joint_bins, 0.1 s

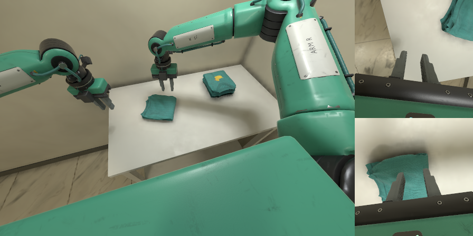R joints 109 24 -117 92 -71 76 83, 601 -112 98, -8 -6 -100, -38 -92 9, 35. L joints 96 46 -90 116 -83 85 -127, 512 157 149, 1 -11 -99, -30 -95 10, 27. Torso joints 532. Camera 124 -20 532, 54 -16 -82, -29 -96 0

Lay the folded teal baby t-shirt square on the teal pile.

128 132 127 137 124 123 133 91 130 131 128 130 129 132 128 62 128
